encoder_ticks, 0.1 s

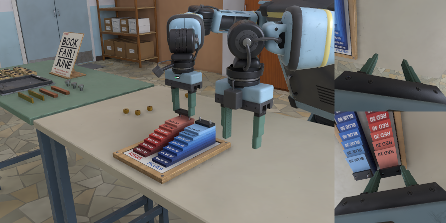R joints 122 6 -102 65 -79 84 38, 578 -16 97, 0 -1 -100, 33 -94 1, 55. L joints 124 42 -98 74 97 -90 52, 600 311 136, 0 -1 -100, -33 94 -1, 66. Torso joints 425. Base. Camera 994 852 434, -36 -87 -33, -92 40 -5
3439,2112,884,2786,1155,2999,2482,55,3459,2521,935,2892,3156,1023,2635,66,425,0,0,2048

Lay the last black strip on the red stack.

3430,2111,879,2787,1147,2989,2485,40,3460,2522,935,2894,3156,1023,2635,66,425,0,0,2048
